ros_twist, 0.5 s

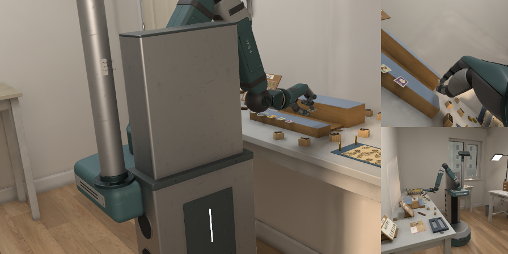R 74 -563 887, 0 -67 -74, 0 -74 67, 2, tips 15 34 124, 16 58 125, 7 44 72. Base. Camera -944 524 1283, 81 -51 -28, -55 -83 -8

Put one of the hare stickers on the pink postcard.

twist: {linear: {x: 0.000, y: 0.000, z: 0.000}, angular: {x: 0.00, y: 0.00, z: 0.00}}
gripper: {position: 0.003}
thumb: {thumb_x: 0.000, thumb_y: 0.000, thumb_z: 0.000}
index: {index_x: 0.000, index_y: 0.000, index_z: 0.000}
middle: {middle_x: 0.000, middle_y: 0.000, middle_z: 0.000}
cmd_vel: {linear: {x: 0.202, y: 0.000}, angular: {z: 0.000}}
